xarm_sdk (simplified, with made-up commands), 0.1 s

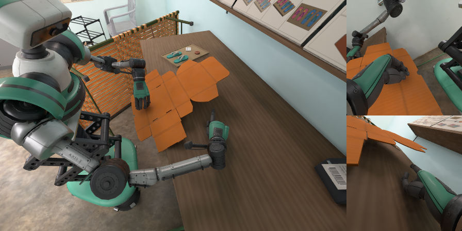R 676 -230 781, 23 42 -88, 41 78 47, 0, tips 39 83 86, 27 144 97, 6 40 64, -9 38 58, -21 38 54. L 363 12 793, -15 -10 -98, -3 100 -9, 0, tips 16 -60 118, 23 -50 124, 6 -44 121, -13 -50 121, -27 -53 109. Base. Camera 428 -594 1369, 12 65 -75, 97 -24 -4
right.set_servo_cartesian([675.7, -229.8, 780.5, 151.6, 0.3, 151.9])
right.set_gripper_position(0)
right.move_thumb(39.1, 83.3, 85.9)
right.move_index(26.8, 143.8, 96.6)
right.move_middle(5.6, 40.2, 64.2)
right.move_ring(-9.5, 38.2, 58.3)
right.move_little(-21.1, 38.0, 54.3)
left.set_servo_cartesian([363.2, 11.6, 792.9, -174.6, -8.5, -179.2])
left.set_gripper_position(0)
left.move_thumb(16.3, -59.8, 118.0)
left.move_index(23.1, -49.8, 123.6)
left.move_middle(6.0, -44.4, 121.3)
left.move_ring(-12.8, -50.0, 121.5)
left.move_little(-27.3, -53.1, 109.0)
base.move(0.0, 0.0, 0.0)

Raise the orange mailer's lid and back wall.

right.set_servo_cartesian([676.2, -201.3, 780.6, 151.6, 0.3, 151.9])
right.move_thumb(39.7, 82.8, 85.4)
right.move_middle(5.6, 40.2, 64.3)
right.move_ring(-9.6, 38.2, 58.3)
right.move_little(-20.7, 37.6, 55.0)
left.set_servo_cartesian([363.3, 11.6, 792.7, -174.6, -8.6, -179.2])
left.set_gripper_position(2)
left.move_thumb(19.5, -80.4, 103.1)
left.move_index(19.2, -34.1, 115.4)
left.move_middle(5.1, -40.2, 119.8)
left.move_ring(-12.8, -51.3, 121.8)
left.move_little(-27.2, -53.1, 109.0)
base.move(-0.1, -0.1, 0.0)
